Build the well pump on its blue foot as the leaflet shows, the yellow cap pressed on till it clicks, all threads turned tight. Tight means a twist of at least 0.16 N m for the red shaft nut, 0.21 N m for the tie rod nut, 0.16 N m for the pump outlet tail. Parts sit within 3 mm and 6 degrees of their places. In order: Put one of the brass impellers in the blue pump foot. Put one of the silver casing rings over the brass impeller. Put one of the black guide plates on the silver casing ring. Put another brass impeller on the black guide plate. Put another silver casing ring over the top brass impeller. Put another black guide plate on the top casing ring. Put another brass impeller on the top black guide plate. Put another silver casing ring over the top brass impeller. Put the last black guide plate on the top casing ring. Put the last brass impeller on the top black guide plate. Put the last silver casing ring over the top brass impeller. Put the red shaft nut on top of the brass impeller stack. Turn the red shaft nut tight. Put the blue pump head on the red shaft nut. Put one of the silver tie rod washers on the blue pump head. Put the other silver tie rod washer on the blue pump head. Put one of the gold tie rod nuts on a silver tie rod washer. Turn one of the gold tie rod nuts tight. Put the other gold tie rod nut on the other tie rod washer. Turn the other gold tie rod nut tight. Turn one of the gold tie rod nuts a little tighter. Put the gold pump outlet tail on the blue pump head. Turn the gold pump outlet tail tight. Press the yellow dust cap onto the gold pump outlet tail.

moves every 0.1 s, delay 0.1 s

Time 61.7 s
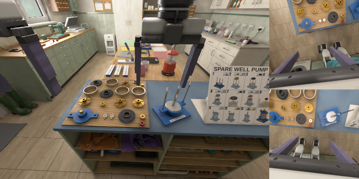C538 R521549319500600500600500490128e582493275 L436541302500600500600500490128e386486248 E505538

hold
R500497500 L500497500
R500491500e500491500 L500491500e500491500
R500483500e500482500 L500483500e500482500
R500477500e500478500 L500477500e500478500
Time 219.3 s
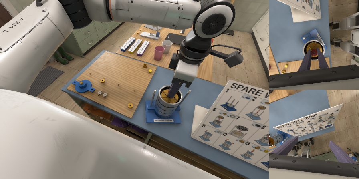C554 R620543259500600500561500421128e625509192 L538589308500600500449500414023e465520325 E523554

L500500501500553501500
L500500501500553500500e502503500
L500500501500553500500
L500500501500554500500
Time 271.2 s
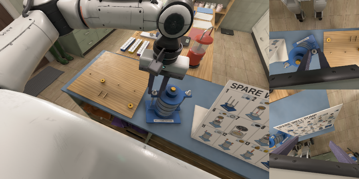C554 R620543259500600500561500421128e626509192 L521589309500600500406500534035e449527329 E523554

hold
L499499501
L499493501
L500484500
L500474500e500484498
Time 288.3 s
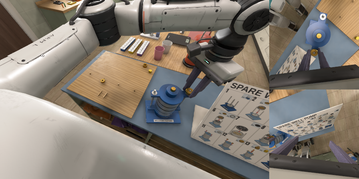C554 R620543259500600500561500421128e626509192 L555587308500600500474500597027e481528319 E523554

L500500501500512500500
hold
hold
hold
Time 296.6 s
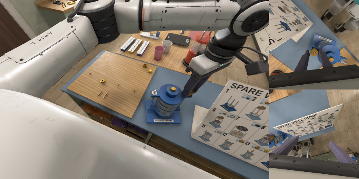C554 R620543259500600500561500421128e626509192 L555588308500600500415500447039e481526319 E523554

L500501500500446500500e499498500
L500500500500446500500
L500499500500447500500
L500500500500447500500e501494499
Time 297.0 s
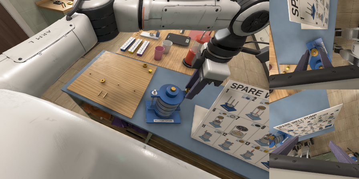C554 R620543259500600500561500421128e626509192 L555588308500600500480500402039e481525319 E523554

L500500500500446500500
L500500500500446500500
L500500499499446500500
L500500500500446500500e500495499
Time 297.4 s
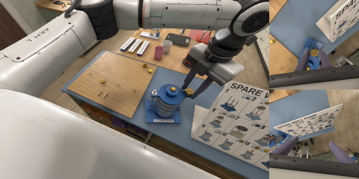C554 R620543259500600500561500421128e626509192 L555588308500600500558500418039e481524319 E523554

L500500500500447500500
L500500500500447500500
L500500500500446500500e500495499
L500500500500446500500
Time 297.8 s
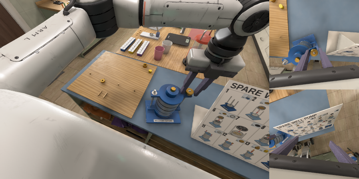C554 R620543259500600500561500421128e626509192 L555588308500600500599500486039e481522318 E523554

L500500500500447500500
L500500500500447500500e499494499
L500500500500446499500
L500500500500450499481
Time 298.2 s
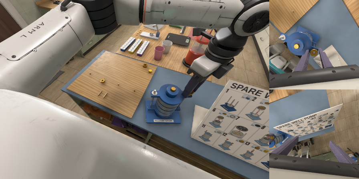C554 R620543259500600500561500421128e626509192 L555588308500600500578500562039e481520318 E523554

L500500500500470500500
L500500500500494500500
L500500500500521500500
L500500501500543500500e499503501
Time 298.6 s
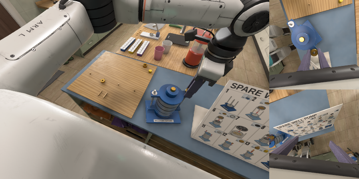C554 R620543259500600500561500421128e626509192 L555588308500600500556500583027e481519318 E523554

L500500501500552500500
L500500501500554500500
L500500501500554500490e499504501
L500500501500553500500
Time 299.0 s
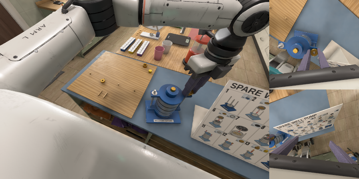C554 R620543259500600500561500421128e626509192 L555588308500600500598500520027e481521318 E523554

L500500501500553500500
L500500501500554500500e501501500
L500500501500554500500
L500500501500553500500
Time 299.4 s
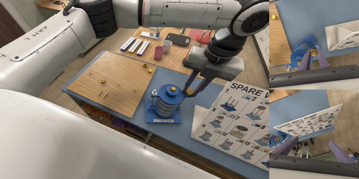C554 R620543259500600500561500421128e626509192 L555588308500600500582500442027e481522319 E523554

L500500501500553500500
L500500501500554500500
L500500501500554500500e501501500
L500500501500553500500
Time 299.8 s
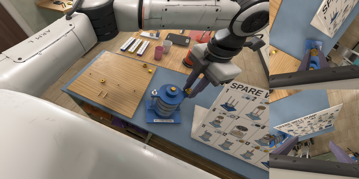C554 R620543259500600500561500421128e626509192 L555588308500600500515500401027e481525319 E523554

L500500501500553500500
L500500501500554500500
L500500501500554500500e499500500
L500500501500553500500
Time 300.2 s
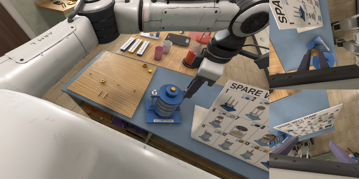C554 R620543259500600500561500421128e626510192 L555588308500600500438500421027e481526319 E523554

L500500501500553500500
L500500501500554500500
L500500501500554500500e500500500
L500500501500553500500
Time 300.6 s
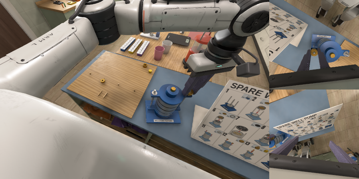C554 R620543259500600500561500421128e626509192 L555588308500600500400500491027e481527319 E523554

L500500501500553500500
L500500501500554500500
L500500501500554500500e500499500
L500500501500553500500
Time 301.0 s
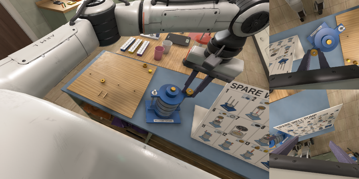C554 R620543259500600500561500421128e626509192 L555588308500600500425500566027e481528319 E523554

L500500501500553500500
L500500501500550500511
L500500501500532500500
L500500501500512500500
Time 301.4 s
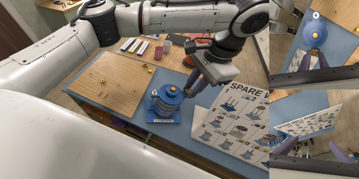C554 R620543259500600500561500421128e626510192 L555588308500600500489500599027e481529319 E523554

hold
hold
hold
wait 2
L500500500500479500500e499497500
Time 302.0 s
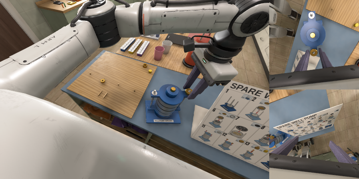C554 R620543259500600500561500421128e626510192 L555588308500600500494500600038e481529319 E523554

L500500500500457500500
L500500500500450500500
L500500499500450500500e499497500
L500500500500449500500
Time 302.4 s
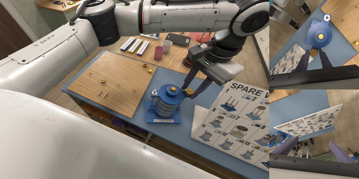C554 R620543259500600500561500421128e626509192 L555588308500600500446500584038e481528319 E523554

L500500500500449500500
L500500500500450500500e499497500
L500500500500450500500
L500500500500449500500
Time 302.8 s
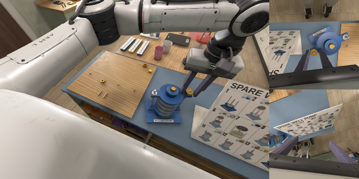C554 R620543259500600500561500421128e626509192 L555588308500600500403500523038e481527319 E523554

L500500500500449500500
L500500500500450500500e499496500
L500500500500450500500
L500500500500449500500
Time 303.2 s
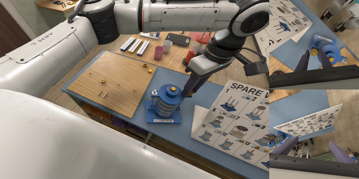C554 R620543259500600500561500421128e626509192 L555588308500600500414500449038e481526319 E523554

L500500500500449500500
L500500500500449500500e501495499
L500500500500450500500
L500500500500450500500
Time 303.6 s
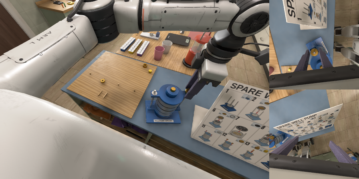C554 R620543259500600500561500421128e626509192 L555588308500600500474500404038e481525319 E523554

L500500500500449500500
L500500500499449500500e499496500
L500500500499450500500
L500500500500450500500
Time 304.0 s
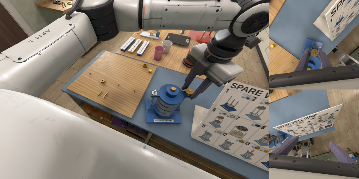C554 R620543259500600500561500421128e626509192 L555588308500600500548500412038e481524319 E523554

L500500499500449500500e500495499
L500500500500449500500
L500500500500453500482
L500500500500471500500
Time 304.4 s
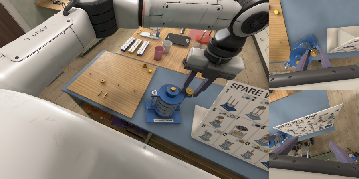C554 R620543259500600500561500421128e626509192 L555588308500600500595500470038e481522319 E523554

L500500500500495500500
L500500500500523500500
L500500500500544500500e501501500
L500500500500553500500
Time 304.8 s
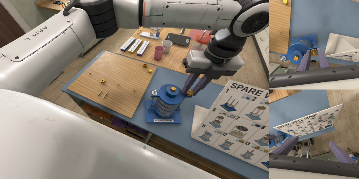C554 R620543259500600500561500421128e626509192 L555588308500600500598500480028e481523319 E523554

L500500500500555500500
L499500500500555500490
L499500500500555500500e499502501
L499500500500555500500
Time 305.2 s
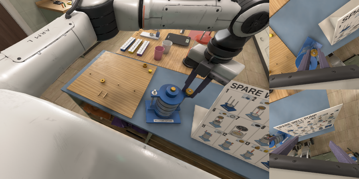C554 R620543259500600500561500421128e626509192 L555588308500600500553500415028e481524319 E523554

L499500500500555501500
L500500501500555501500e501501499
L500500501500555500500
L500500501500555500500
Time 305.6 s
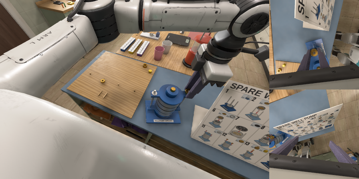C554 R620543259500600500561500421128e626510192 L555588308500600500472500404027e481525319 E523554

L500500501500555500500
L500500501500555500500e500501500
L500500501500555500500
L500500501500555500500
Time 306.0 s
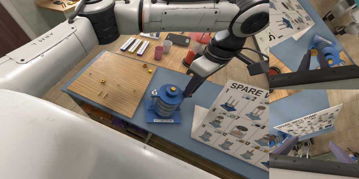C554 R620543259500600500561500421128e626509192 L555588308500600500410500456027e481527319 E523554

L500500501500555500500e500500500
L500500501500555500500
L500500501500555500500
L500500501500555500500
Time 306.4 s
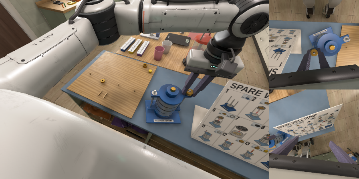C554 R620543259500600500561500421128e626509192 L555588308500600500407500537027e481527319 E523554

L500500501500555500500e500501500
L500500501500555500500
L500500501500551500500
L500500501500532500500
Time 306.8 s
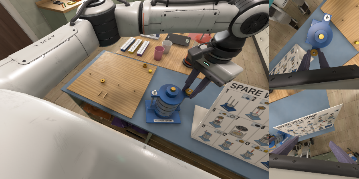C554 R620543259500600500561500421128e626510192 L555588308500600500465500594027e481529319 E523554

hold
L500500501500502500500
hold
hold
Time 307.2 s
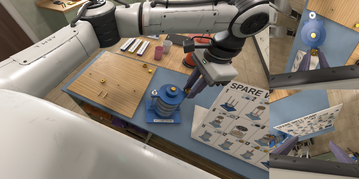C554 R620543259500600500561500421128e626509192 L555588308500600500493500600027e481529319 E523554

L500500501500499500516
hold
hold
hold
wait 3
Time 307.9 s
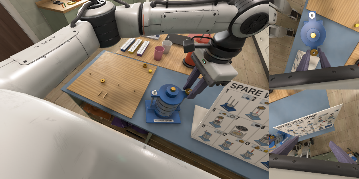C554 R620543259500600500561500421128e626509192 L555588308500600500493500600042e481529319 E523554

hold
L500499499e499496500
L500494499
L500486500
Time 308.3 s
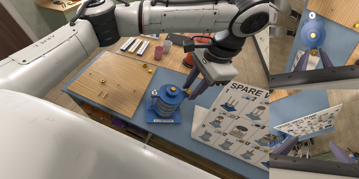C554 R620543259500600500561500421128e626509192 L555588308500600500492500600043e481528319 E523554

L500477500
L498471501
L488477505500496500500
L477488511500492500503
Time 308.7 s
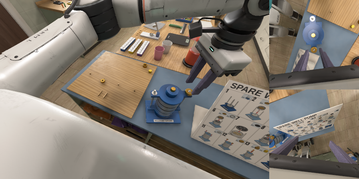C554 R620543259500600500561500421128e626509192 L554578308500600500492500600043e481524319 E523554

L464497517500488500500e466498515
L456502521500484500500e455500517
L452506523500482500500e450505516
L451509522499482500500e452506512
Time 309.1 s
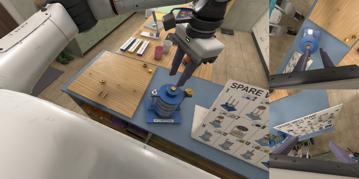C554 R620543259500600500561500421128e626509192 L538576316501600501472500596046e467522325 E523554

L452512522499482501500
L454515522500481501500
L455519522500481501500
L455522521500482501500
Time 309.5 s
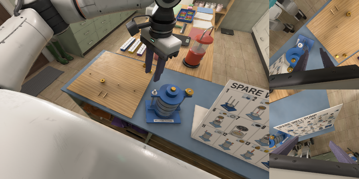C554 R620543259500600500561500421128e626509192 L517582326501600500446500584046e445526329 E523554

L456524520500482501500
L458526520500482500500
L458527520500482500500e460511491
L457526520500482501500e461508488
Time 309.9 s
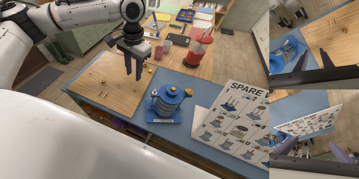C554 R620543259500600500561500421128e626509192 L498593336501600500425500566046e425533328 E523554

L457525520500482500500e466507487
L457525520500482500500
L456524521500482500500
L456522521500482500500
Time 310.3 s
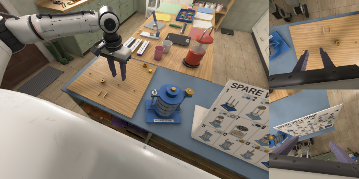C554 R620543259500600500561500421128e626509192 L479604345500600500409500542046e409536322 E523554

L456522521500482501500
L456521521500482501500
L458519520500483500500
L463516518501485500500
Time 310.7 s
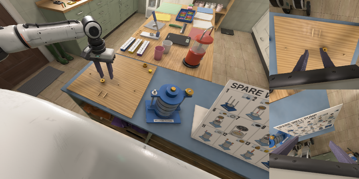C554 R620543259500600500561500421128e626509192 L459614354500600499401500516046e398540315 E523554

L473511513501489500500
L484506508500494500500
L493503504500497501500
hold
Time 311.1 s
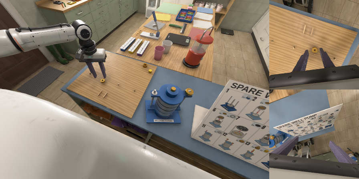C554 R620543259500600500561500421128e626509192 L449618360501600500400501502046e393541311 E523554

hold
hold
hold
L501504501
L501510503500501499500e502498502
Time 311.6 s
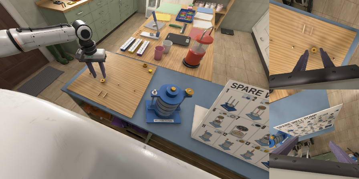C554 R620543259500600500561500421128e626509192 L449618360500600500400500501046e393541311 E523554

L501518505e505502504
L501523506
L501524504
L500519502
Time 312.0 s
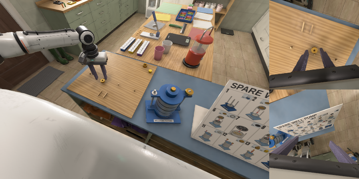C554 R620543259500600500561500421128e626509192 L450626362501600500400501502046e395542313 E523554

L500513500
L500509500
L500504500
hold
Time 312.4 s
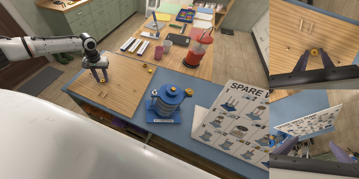C554 R620543259500600500561500421128e626509192 L450632362501600500400501502046e396545313 E523554

L500500500500500500474
hold
hold
hold
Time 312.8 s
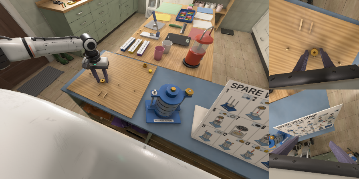C554 R620543259500600500561500421128e626509192 L450632362501600500400501502043e396545313 E523554

hold
hold
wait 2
L500494500
L500486500
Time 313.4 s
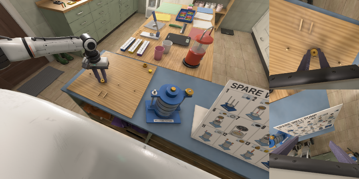C554 R620543259500600500561500421128e626509192 L450632362501600500400501502028e396545313 E523554

L500474499
L501466498
L504467494500499501500
L508473489500497501500
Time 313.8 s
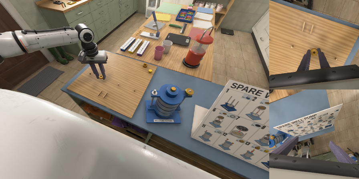C554 R620543259500600500561500421128e626509192 L450620361501600500400501502028e394542312 E523554

L512478482500492500500
L515479476499488500500
L519478471499485500500
L521477468500483500500e502491502
